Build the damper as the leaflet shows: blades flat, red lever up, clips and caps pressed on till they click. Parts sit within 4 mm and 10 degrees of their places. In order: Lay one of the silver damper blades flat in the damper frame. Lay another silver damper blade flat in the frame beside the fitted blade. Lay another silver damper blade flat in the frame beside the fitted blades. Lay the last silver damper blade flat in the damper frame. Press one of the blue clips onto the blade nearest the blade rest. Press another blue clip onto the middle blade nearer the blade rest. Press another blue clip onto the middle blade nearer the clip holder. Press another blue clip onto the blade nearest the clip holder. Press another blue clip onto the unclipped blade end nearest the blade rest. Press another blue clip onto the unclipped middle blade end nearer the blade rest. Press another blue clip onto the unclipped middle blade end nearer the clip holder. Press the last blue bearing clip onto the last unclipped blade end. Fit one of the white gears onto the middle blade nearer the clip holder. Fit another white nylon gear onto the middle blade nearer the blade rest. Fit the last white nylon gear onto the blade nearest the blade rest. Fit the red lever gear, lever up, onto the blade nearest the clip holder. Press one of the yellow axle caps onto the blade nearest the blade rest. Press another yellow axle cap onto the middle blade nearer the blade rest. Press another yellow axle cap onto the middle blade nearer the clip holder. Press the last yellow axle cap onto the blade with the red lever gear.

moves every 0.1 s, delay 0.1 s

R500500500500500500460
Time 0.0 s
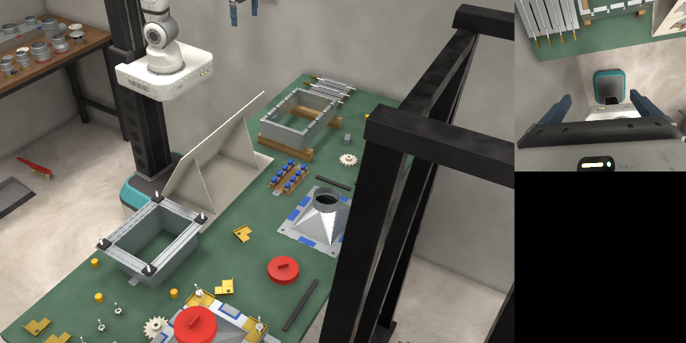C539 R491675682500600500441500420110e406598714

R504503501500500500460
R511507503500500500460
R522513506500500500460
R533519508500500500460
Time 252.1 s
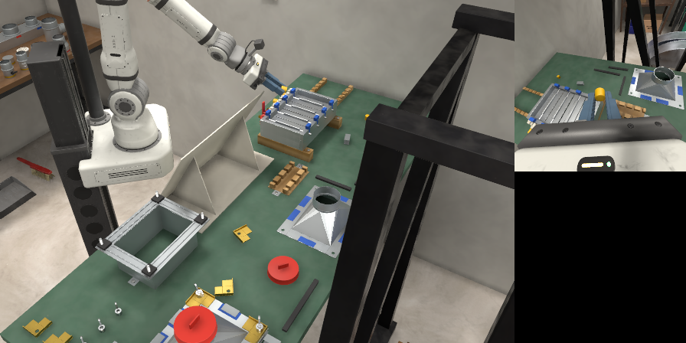C539 R523693587581559494486509401018e404598585

R496516555506500496500
R492521552505501497500
R489526549504502499500
R485530545502503501500
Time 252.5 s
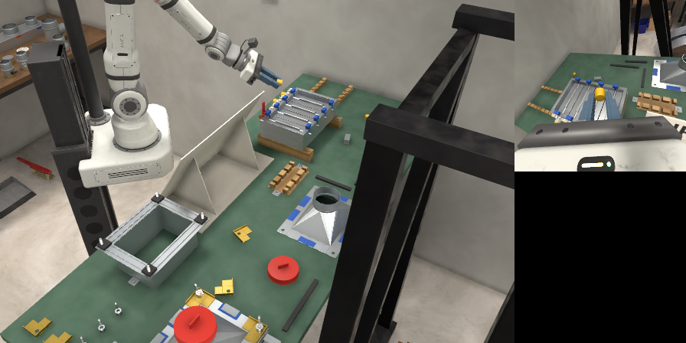C539 R520700606583556496485516402018e409599588

R482533541500504501500
R480536536499505501500
R478538532497507502500
R477538530495509501500
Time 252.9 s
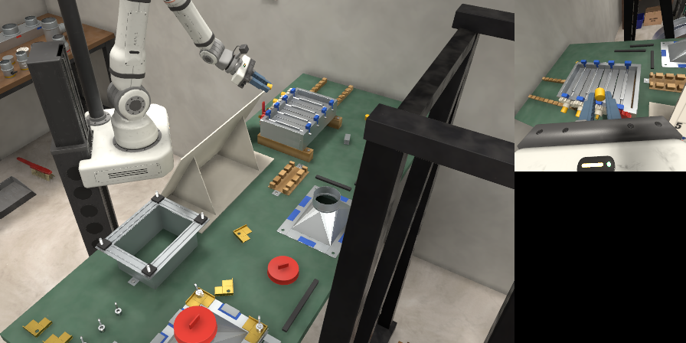C539 R511714623582557490478515404018e421602599

R476538529493510499500
R478535527491511496500
R481530523490513493500
R486523519490513492500
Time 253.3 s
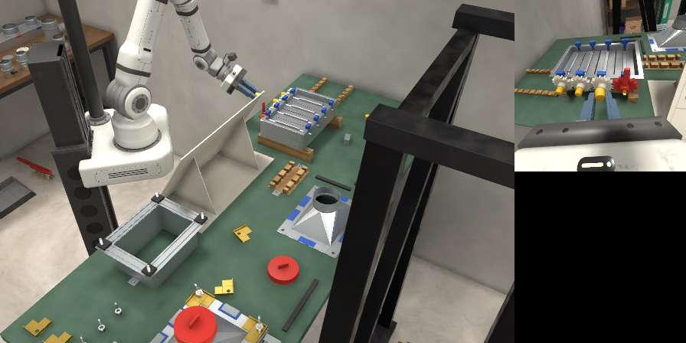C539 R500731636581549467460504408018e433615629

R492518513491512492500
R500513504493510493500
R508509497495507494500
R514504493498504496500
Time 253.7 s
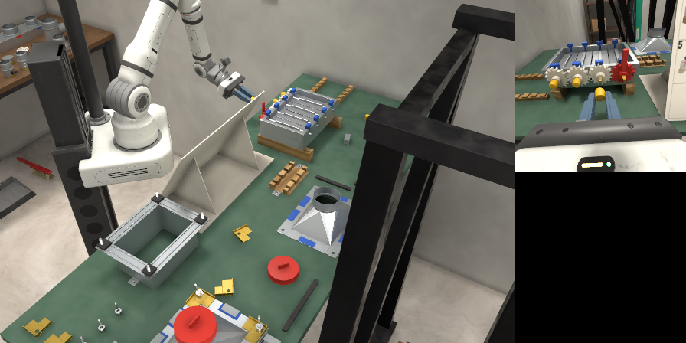C539 R500737638579536451447500415018e438627644

R515501491
R512500492
R507500494
R503500498499500500500
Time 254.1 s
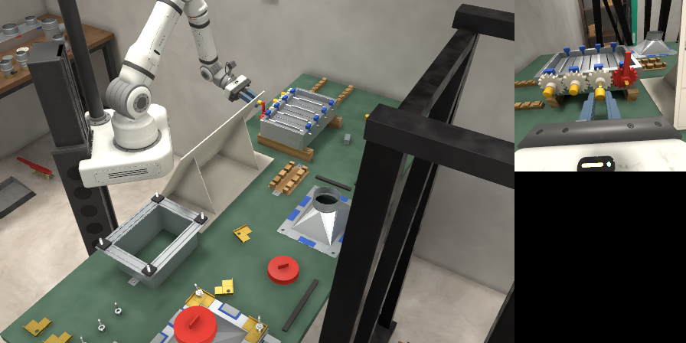C539 R505738635579535449446500416018e442629643

R501500499
hold
hold
hold
R503504498
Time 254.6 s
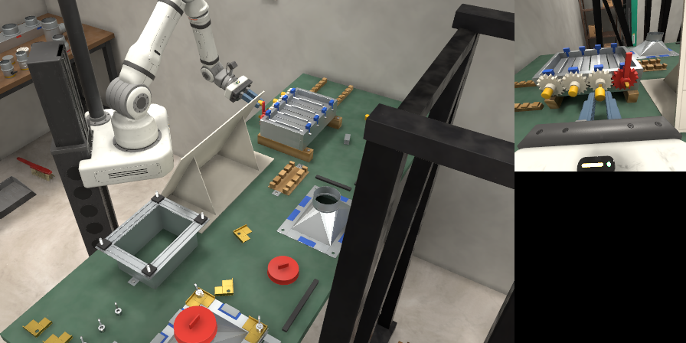C539 R505738635579534449446500416018e442629643

R506509496
R507509495
R507505495
R506502495
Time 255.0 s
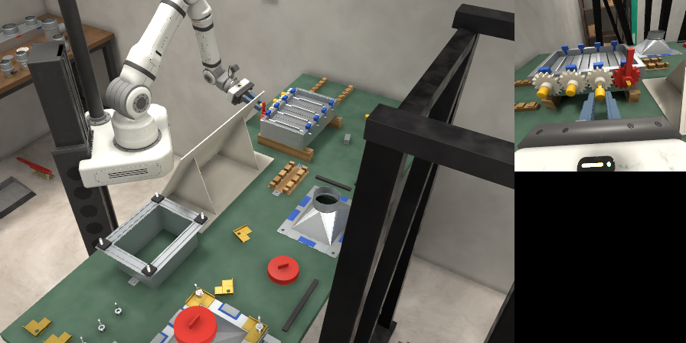C539 R507741634579534449446499416018e445631643

R507501495
R509500494
R511499493
R511499493
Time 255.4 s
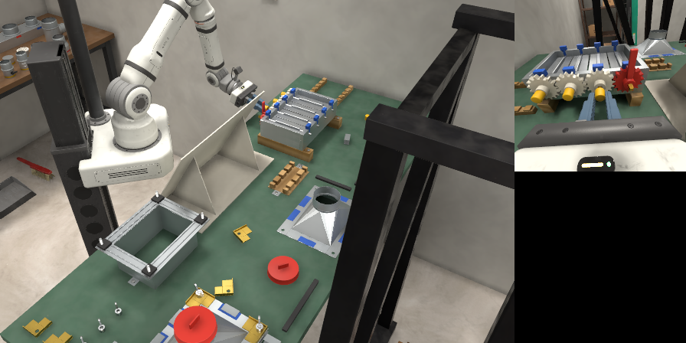C539 R511741631579534449446500416018e449632641

R510500493
hold
R510500493
hold
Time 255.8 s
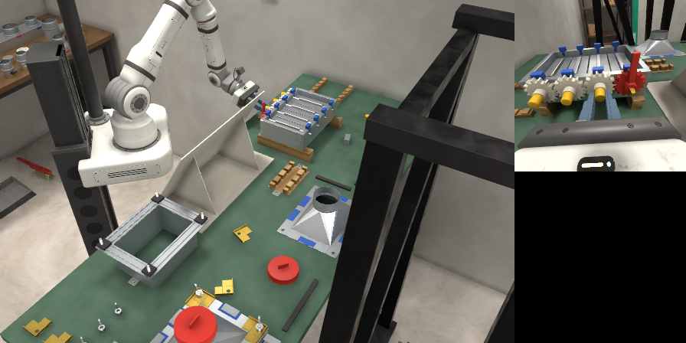C539 R512741630579535449446499416018e449631640

hold
R506500496
R503500498
R500500500
